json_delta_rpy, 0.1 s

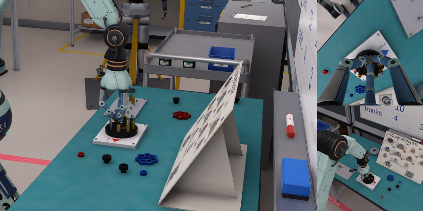R 423 64 58, 0 0 -100, 90 44 0, 7, tips 0 -10 146, 11 6 146, -10 6 146. Base. Camera 957 -1376 656, -25 90 -34, 96 28 5

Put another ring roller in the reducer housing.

{"arm": {"position": {"x": -0.1, "y": -0.1, "z": -2.0}, "grip": 0.00, "thumb": {"thumb_x": 0.0, "thumb_y": -4.9, "thumb_z": 2.0}, "index": {"index_x": 5.0, "index_y": 3.0, "index_z": 3.0}, "middle": {"middle_x": -7.8, "middle_y": 3.1, "middle_z": 3.9}}}
